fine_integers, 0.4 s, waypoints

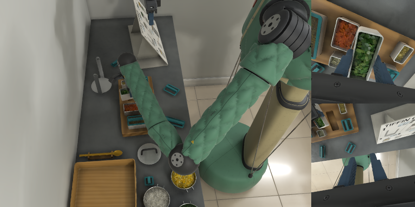R 601 -25 1201, 0 0 -100, 37 -93 0, 30. L 653 203 926, 0 0 -100, 51 -86 0, 42. Base. Camera 317 1024 2017, 14 -57 -81, -97 -24 -1
60098,-2498,120076,30824,5885,-8,2980,65344,20277,92601,30273,8270,35,4169,0,0,0

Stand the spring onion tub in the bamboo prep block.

60103,-2532,120069,30826,5885,-13,2980,63566,16391,88983,30818,5989,-64,3468,3,20,2
